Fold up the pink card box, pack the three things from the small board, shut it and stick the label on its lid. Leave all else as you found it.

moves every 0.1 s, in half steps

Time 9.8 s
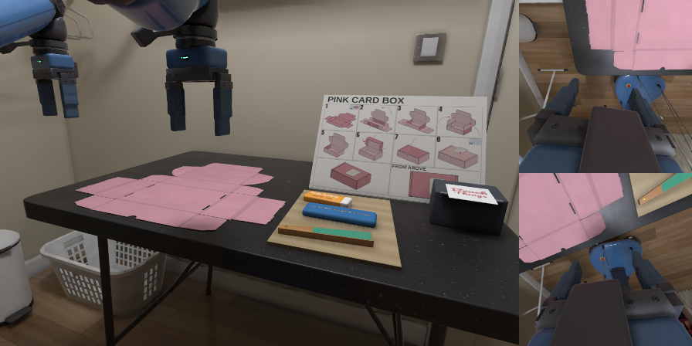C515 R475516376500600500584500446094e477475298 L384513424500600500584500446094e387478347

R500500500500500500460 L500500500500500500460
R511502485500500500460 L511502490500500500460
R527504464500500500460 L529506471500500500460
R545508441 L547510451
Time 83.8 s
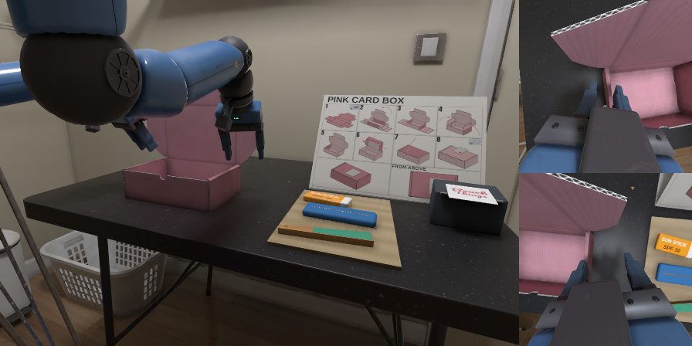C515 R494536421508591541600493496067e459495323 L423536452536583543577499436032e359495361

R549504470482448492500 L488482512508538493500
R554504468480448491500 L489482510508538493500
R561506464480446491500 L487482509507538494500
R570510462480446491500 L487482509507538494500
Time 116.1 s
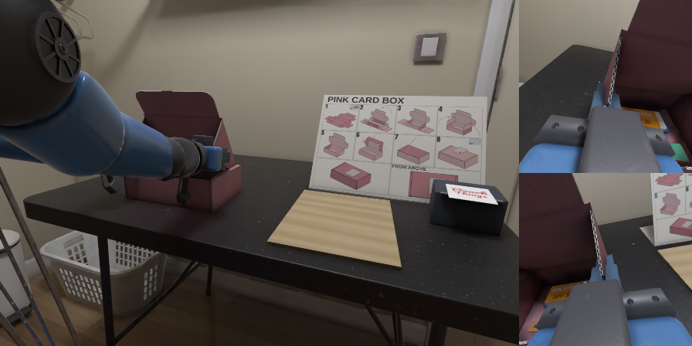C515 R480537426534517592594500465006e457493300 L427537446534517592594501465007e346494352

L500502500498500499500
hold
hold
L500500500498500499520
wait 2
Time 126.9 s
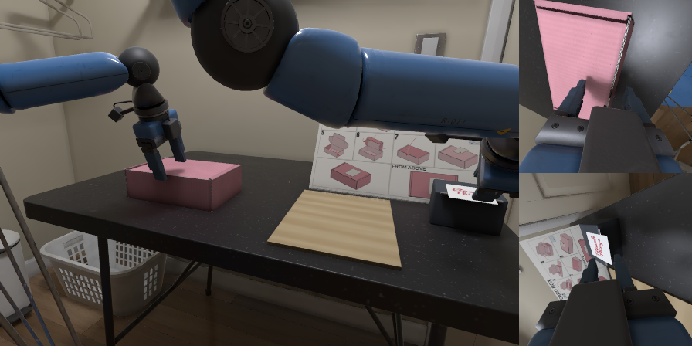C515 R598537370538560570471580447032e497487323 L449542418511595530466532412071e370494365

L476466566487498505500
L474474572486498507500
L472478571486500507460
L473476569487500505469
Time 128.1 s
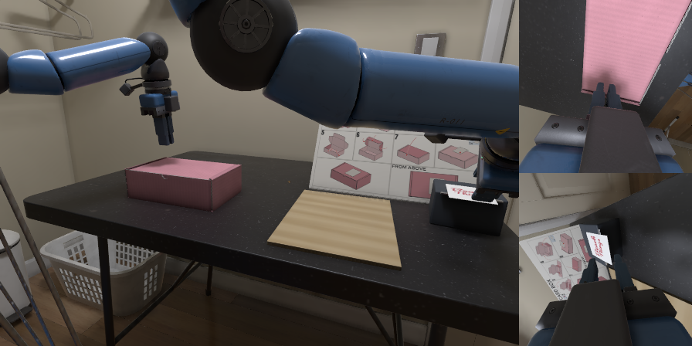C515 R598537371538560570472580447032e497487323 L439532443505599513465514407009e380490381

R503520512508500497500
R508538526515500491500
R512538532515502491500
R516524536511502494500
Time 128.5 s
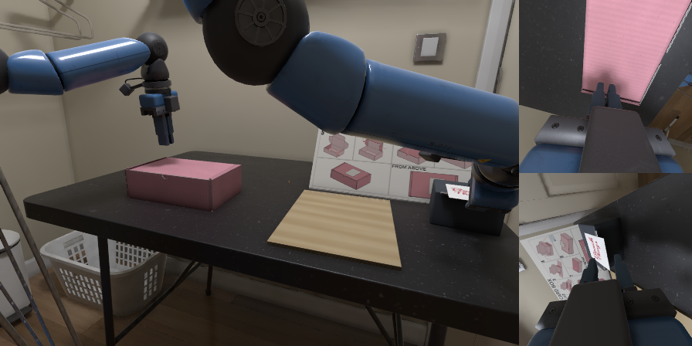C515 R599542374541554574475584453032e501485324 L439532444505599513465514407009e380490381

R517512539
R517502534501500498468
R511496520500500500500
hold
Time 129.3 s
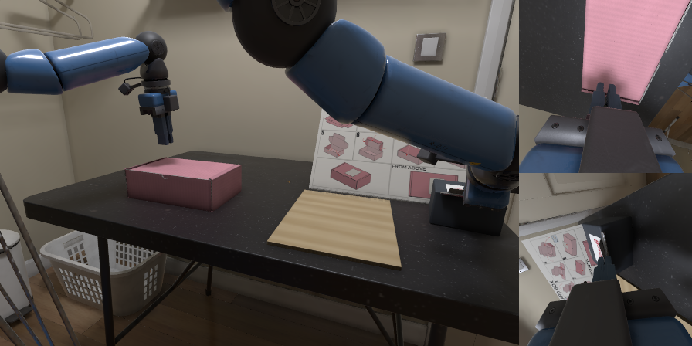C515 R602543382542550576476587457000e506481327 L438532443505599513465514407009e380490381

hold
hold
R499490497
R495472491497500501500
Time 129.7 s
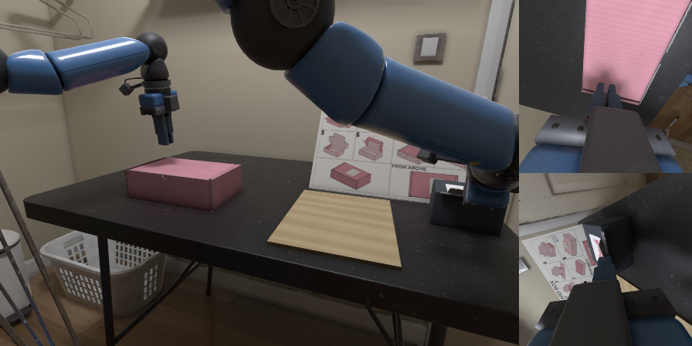C515 R602543382542550576476587456000e505482327 L438532443505599513465514407009e380490381

R492448488491500505500
R487430490485500509500
R465432508484502506500
R441446532486502502500
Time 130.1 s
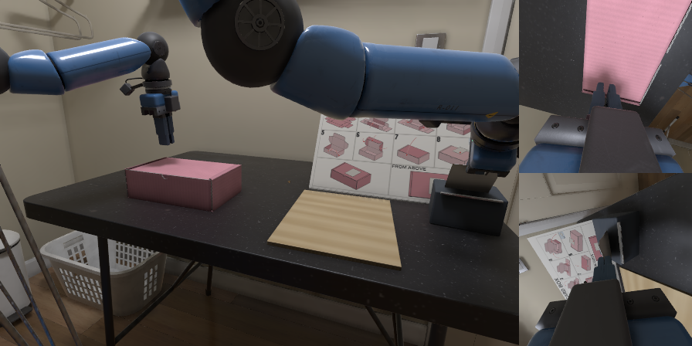C515 R600531380540557572473582450000e497487326 L439532444505599513465514407009e380490381

R420462556489504499500
R405472569492504498500
R396474569495504498500
R392470563497504497500
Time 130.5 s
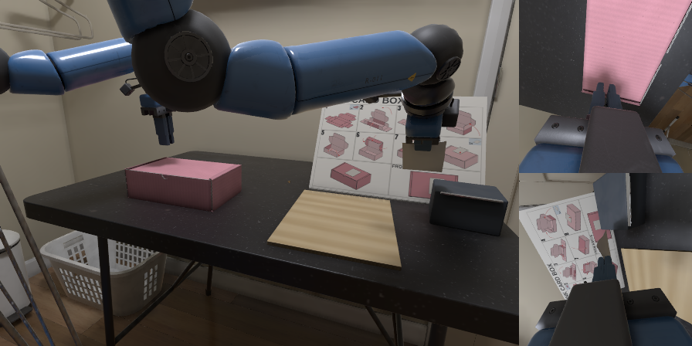C515 R582523392542563565471578444000e479493328 L439532444505599513465514407009e380490381

R388470557500504496500
R388470552502504496500
R387470550503504497500
R384470546505504498500
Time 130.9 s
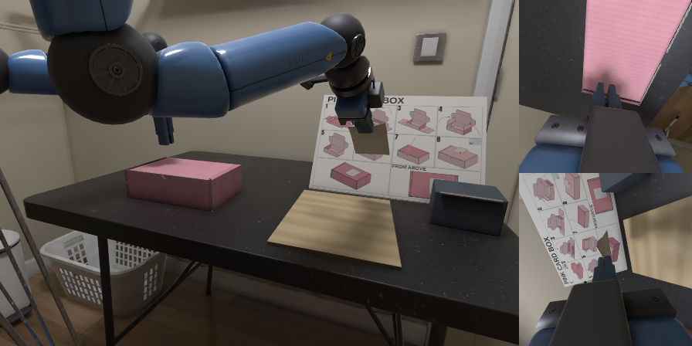C515 R554515406547561563471579445000e463495323 L439532444505599513465514407009e380490381

R382474543506502501500
R381478540506500501500
R379486539506500501500
R377492538508498502500
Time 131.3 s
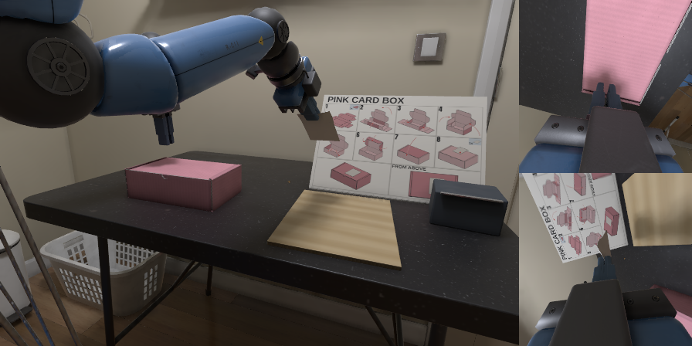C515 R531511414549559564471581448000e454495314 L439532444505599513465514407009e380490381

R377500538507494503500
R376510536507492503500
R377520534507490503500
R375528533505488502500
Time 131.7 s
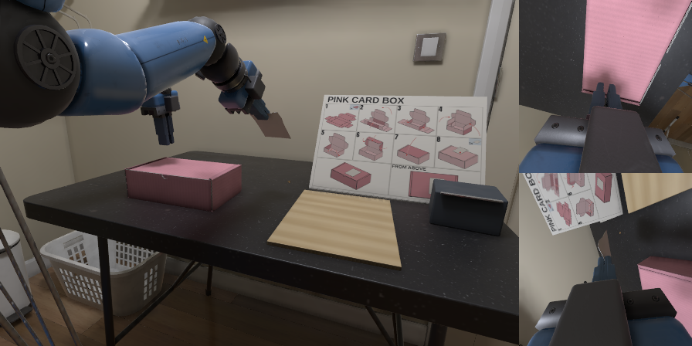C515 R500512423545556570472583452000e454494305 L439532444505599513465514407009e380490381

R375536528504486502500
R376542525502484501500
R379548519502482501500
R383550515502482501500
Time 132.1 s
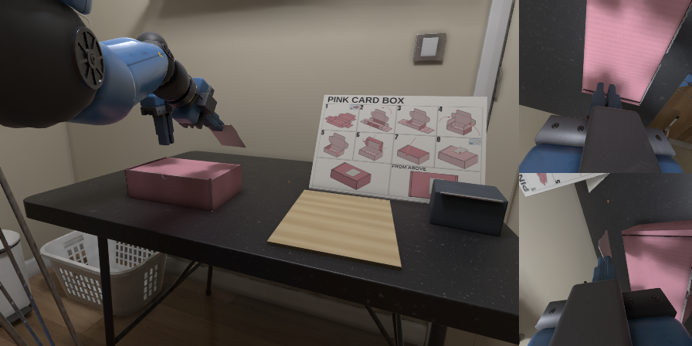C515 R473520428537554576477584452000e460494304 L439532444505599513465514407009e380490381

R402544508502484501500
R428534504500486500500
R462520502
R488508501
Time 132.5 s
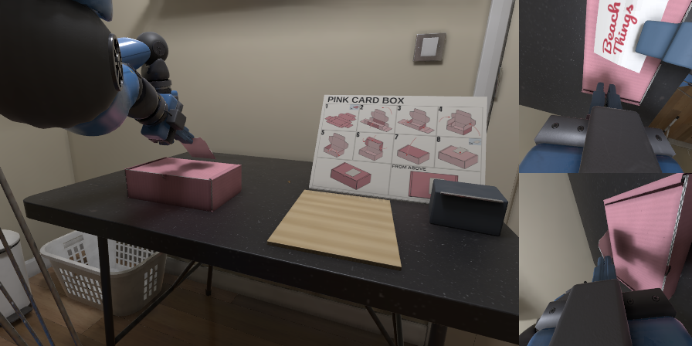C515 R457527429530553580482585451000e462494306 L439532444505599513465514407009e380490381

hold
R500500500
R500502500
R500510500
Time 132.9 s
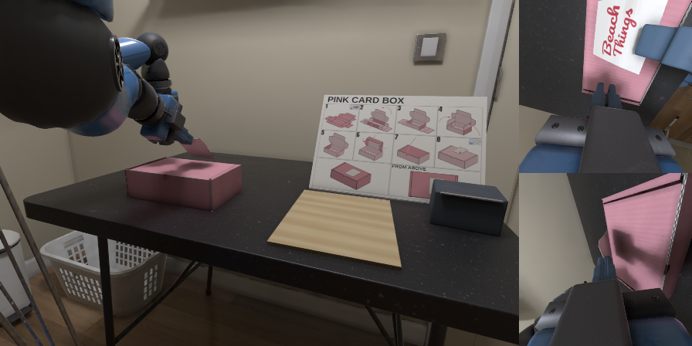C515 R456528429530553579482585450000e462494306 L439532444505599513465514407009e380490381

R500518500
R498520499
R499520497 L504502502
R498518495 L521508503497498501500
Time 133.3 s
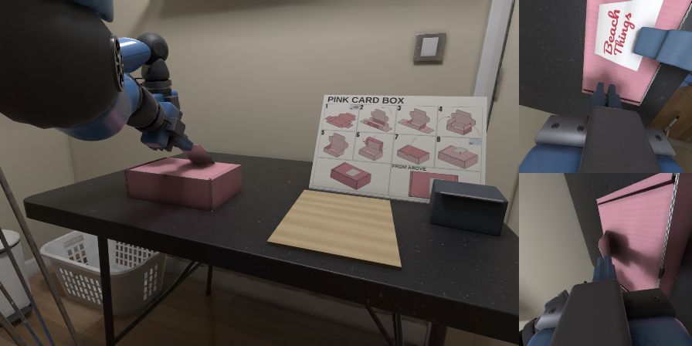C515 R456532429530553579482585450000e462494306 L439532444505599513465514407009e380490381

R498520490 L543516502492498503500
R497524488 L566524495487500505500
R495528487 L577530485487500505500
R495528487 L570532481488500503500
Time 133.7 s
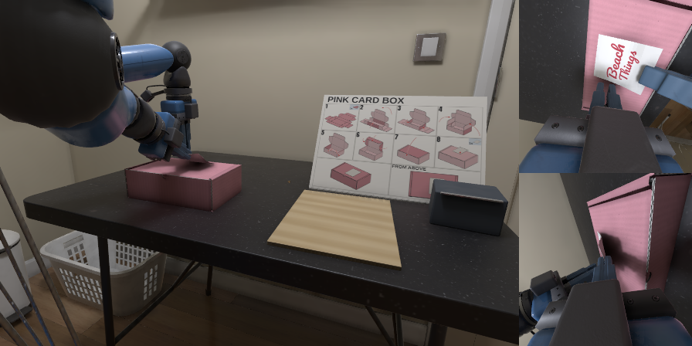C515 R455537427530553579482585450000e463494305 L452537443501600505465505406009e391484388

R498524490 L552530482490500502500
R498518495 L530524487
R497510497 L514522493
R498504499 L503520497500500500500
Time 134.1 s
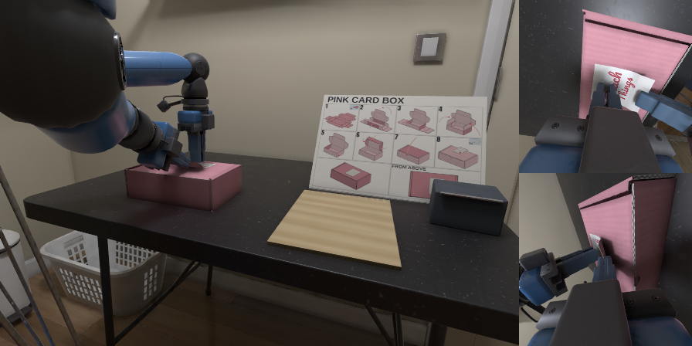C515 R455541425530553579482585450000e463494305 L460544440500600500465500406009e397480390

L503516499
L502512501
L500514500
R500500500
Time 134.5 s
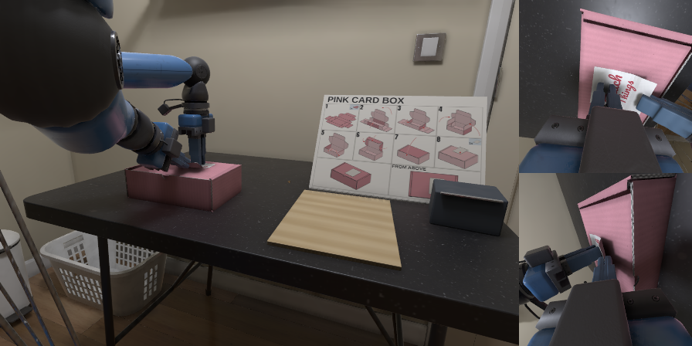C515 R455541425530553579482585450000e463494305 L460545440500600500466500406009e398480391

hold
hold
R500498500500500500510
hold
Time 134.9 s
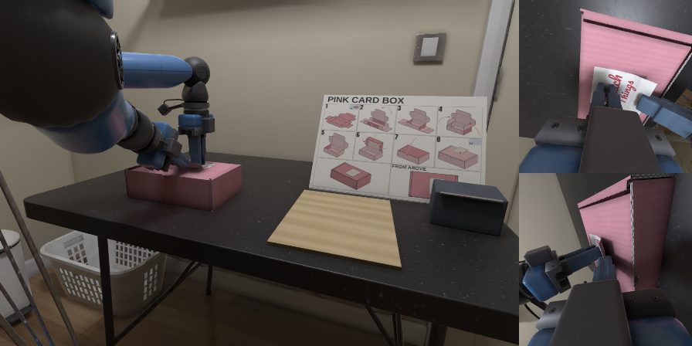C515 R455541425530553579482585450000e463494305 L460545440500600500466500406009e398480391

hold
hold
hold
R503500503
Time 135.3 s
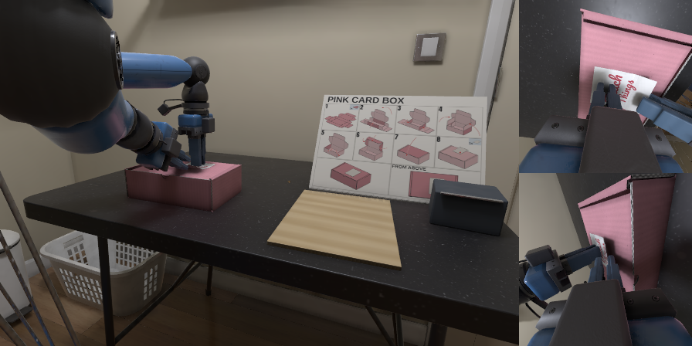C515 R455541425530553580482585450010e463494305 L460545440500600501466501406009e398480391

hold
hold
R498490490
R490476469
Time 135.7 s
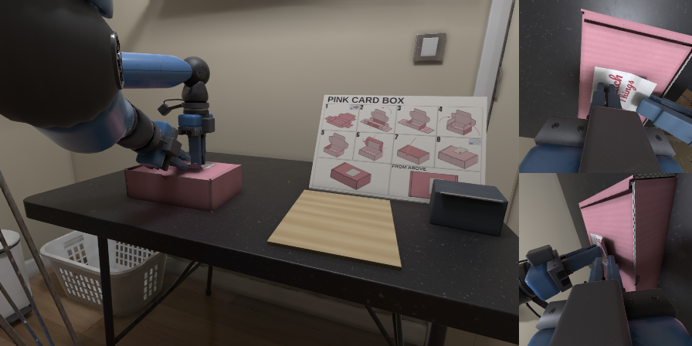C515 R455540425530553580482585450010e464494304 L460545439500600500465500406007e398480390

R503462451500500500530 L499506502500500500517
R539450449 L498496499
R570448462 L494484489
R588450472 L490474473
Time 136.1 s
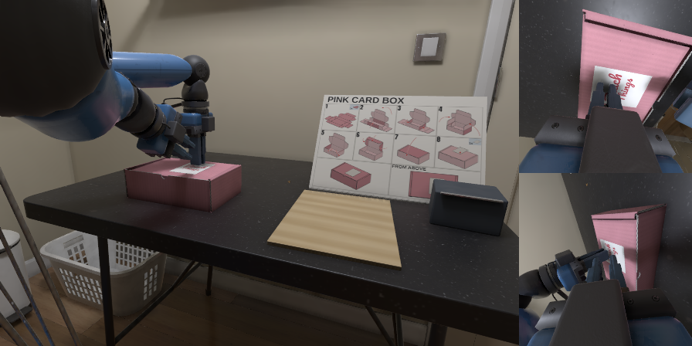C515 R462531415529553579482585450024e466491292 L460544439500600500465500406017e397481389

R588452476500500500540 L483482459
R582454478500500500540 L480496451
R579460481501500498540 L484508458
R576464482501500498526 L491518476
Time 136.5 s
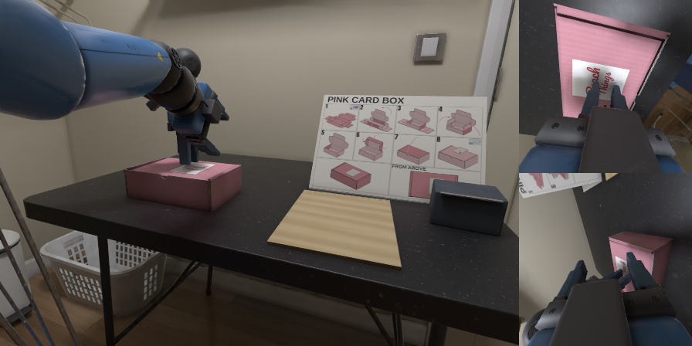C515 R480521410529553580482585450082e453488284 L456542429500600500465500406024e391486383

R568466485 L498522490
R559472487 L499520497
R539480491 L500514500
R518490495 L500510500
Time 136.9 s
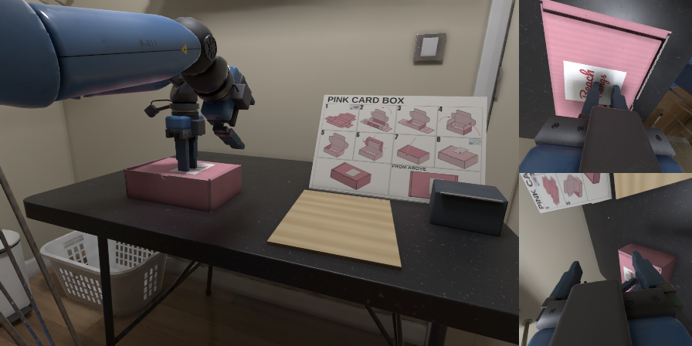C515 R492515407529553580482585450094e443488287 L456545428500600500465500406024e390486382

L500512500
hold
hold
hold
